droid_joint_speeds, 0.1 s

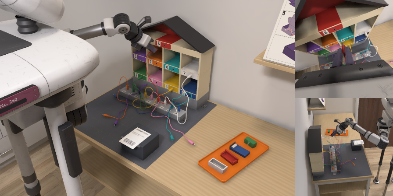R joints -76 101 68 118 98 67 -41, 775 77 317, 71 -11 -70, -15 -99 0, 11. Torso joints 612. Base. Camera -218 -740 865, 64 55 -53, 64 -77 -2

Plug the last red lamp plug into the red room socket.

[0.28, 0.10, 0.24, -0.28, 0.33, 0.04, -0.37, 1.00, -0.001, 0.000, 0.000, 0.00]
